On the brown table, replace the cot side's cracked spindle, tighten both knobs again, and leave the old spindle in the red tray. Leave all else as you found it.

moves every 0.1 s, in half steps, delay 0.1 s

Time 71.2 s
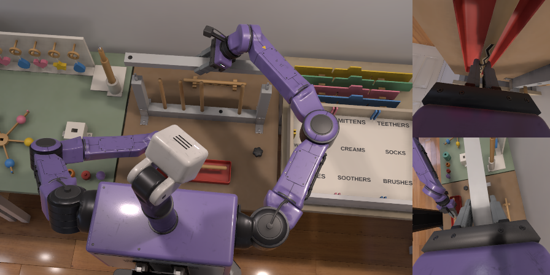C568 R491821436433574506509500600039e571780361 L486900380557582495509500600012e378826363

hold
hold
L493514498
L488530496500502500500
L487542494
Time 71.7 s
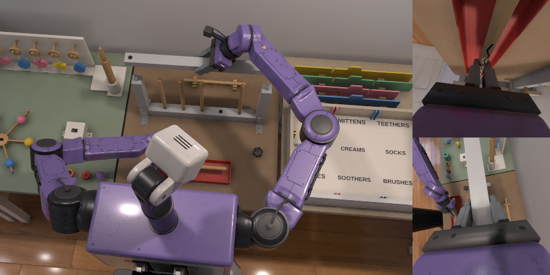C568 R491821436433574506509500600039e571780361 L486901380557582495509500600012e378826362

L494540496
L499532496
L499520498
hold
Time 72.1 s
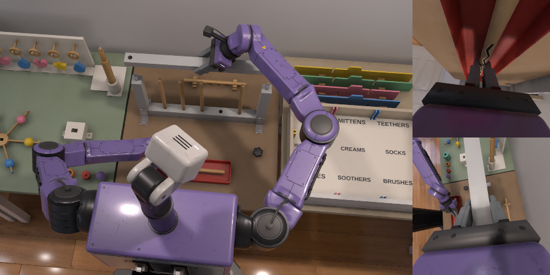C568 R491821436433574506509500600039e571780361 L484908379557582494510500600012e379829361

L499504498
hold
L500500500
hold
L500500500500500500520
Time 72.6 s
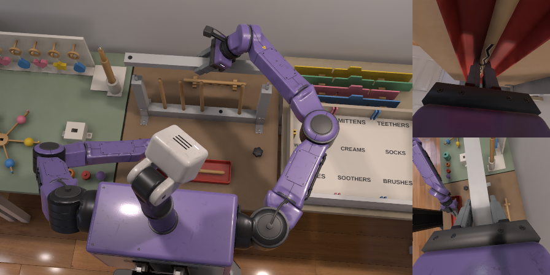C568 R491821436433574506509500600039e571780361 L484909379557582494510500600012e379829361

hold
hold
hold
L500498500
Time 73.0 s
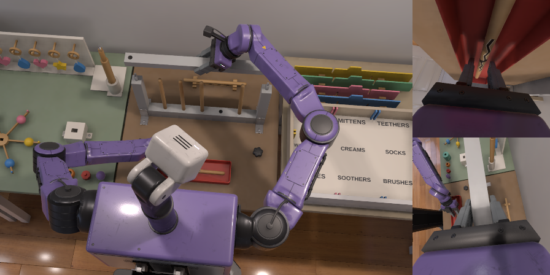C568 R491821436433574506509500600039e571780361 L484909379557582494510500600032e380829361

L500488500
L500474500
L500450500
L497426499501502502500
L485404501503512508500
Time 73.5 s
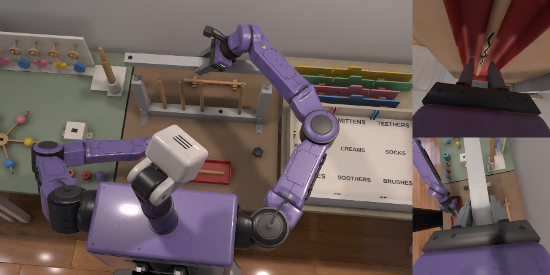C568 R491821436433574506509500600039e571780361 L484904379557582494510500600032e377826362

L466394501504526518500
L437400506508548531500
L412414508510568543500
L394430512512580549500e499402542
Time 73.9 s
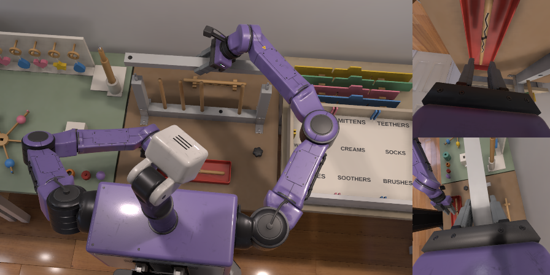C568 R491821436433574506509500600039e571780361 L478887380546588489527498596032e374812368

L387438515510584549500
L377442518510584549500
L370440521510586547500
L359440526508588544500
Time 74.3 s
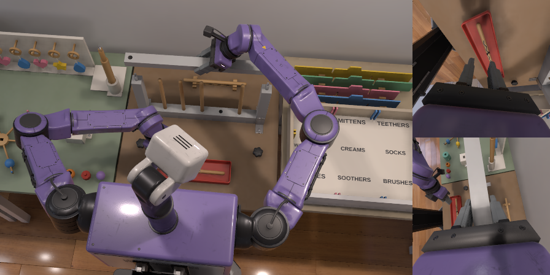C568 R491821436433574506509500600039e571780361 L459876383512598482568505573032e374796373

L352438531505590539500
L347438535502588531500
L348442536498584526500
L365454533496572518500
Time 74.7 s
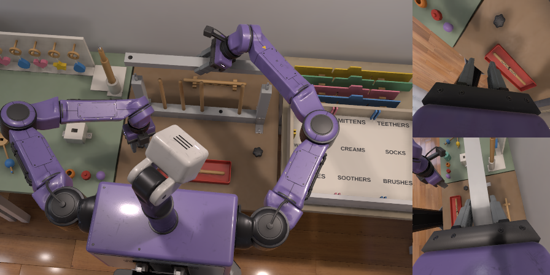C568 R491821436433574506509500600039e571780361 L434866388483598487593520531032e367781369

L393466526496556512500
L434480518496534508500
hold
R502498499
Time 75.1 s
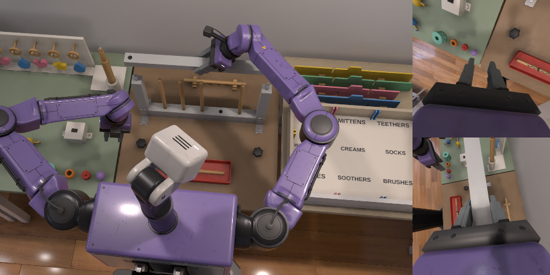C568 R491820436433574506509500600039e571780361 L417861392474596492596526501032e361776363

hold
hold
L499500498
B501500494
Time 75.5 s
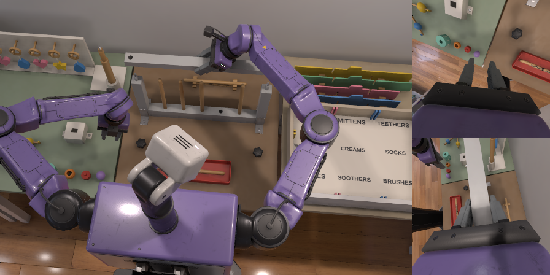C568 R491821436433574506509500600039e571780361 L417860393473596492596527500032e361776363

B503500484
B506500470
R506500500 L504500501500502500500 B508500458
L505500503 B510500448
